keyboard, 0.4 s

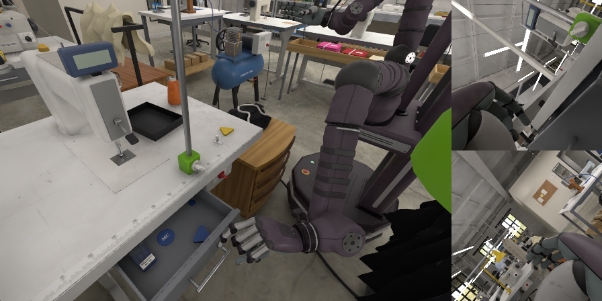R 295 94 1090, -95 -5 -31, -31 -11 94, 114, tips 15 -24 137, 21 109 141, 4 109 141, -13 110 136, -28 111 118. L 33 471 207, -79 56 -24, 60 79 -11, 35, tips 15 -6 140, 15 -78 140, 6 -35 80, -9 -32 70, -23 -32 62. Camera 1196, 3 64 77, 100 -4 0

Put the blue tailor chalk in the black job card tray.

L> a3 r28 w3 i7 q13 l8
